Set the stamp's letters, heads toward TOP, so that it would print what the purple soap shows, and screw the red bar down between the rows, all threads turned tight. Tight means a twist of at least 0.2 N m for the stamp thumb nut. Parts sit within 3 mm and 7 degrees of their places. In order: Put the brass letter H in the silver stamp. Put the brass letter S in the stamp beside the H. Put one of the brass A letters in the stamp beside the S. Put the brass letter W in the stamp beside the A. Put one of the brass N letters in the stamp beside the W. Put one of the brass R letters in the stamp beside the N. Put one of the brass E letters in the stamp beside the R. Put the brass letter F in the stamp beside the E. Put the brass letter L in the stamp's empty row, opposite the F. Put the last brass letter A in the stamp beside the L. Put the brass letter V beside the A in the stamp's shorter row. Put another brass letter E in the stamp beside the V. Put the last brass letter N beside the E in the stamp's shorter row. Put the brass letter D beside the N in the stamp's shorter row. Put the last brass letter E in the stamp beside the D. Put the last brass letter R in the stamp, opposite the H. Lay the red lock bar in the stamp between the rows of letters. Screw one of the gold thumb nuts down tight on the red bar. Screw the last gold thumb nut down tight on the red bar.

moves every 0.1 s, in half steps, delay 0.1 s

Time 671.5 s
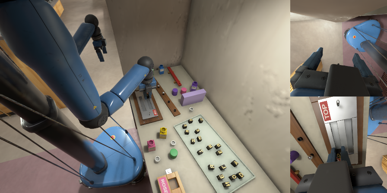C548 R495648378500600500403500475017e450591312 L419625457501600501501501400094e383590389

R500508502
R500508502
R500508502
R498508502
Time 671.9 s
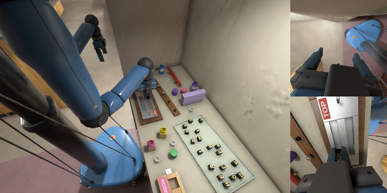C548 R495650379500600500403500475017e451591312 L419625457501600501501501400094e383590389

hold
hold
R500502500500500500510
R500502500500500500506
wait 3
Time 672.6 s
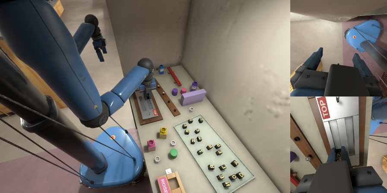C548 R495651379500600500403500475017e451591312 L419625457501600501501501400094e383590389

hold
R500498500
R500492500
R500482500
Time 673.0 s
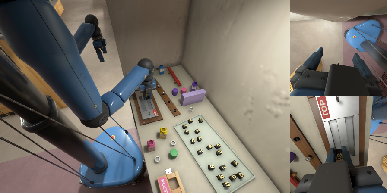C548 R495651379500600500403500475023e451591312 L419625457501600501501501400094e383590389

R502472498500498500500
R507466493500492500500
R523474475500478500500
R545488456500464500500
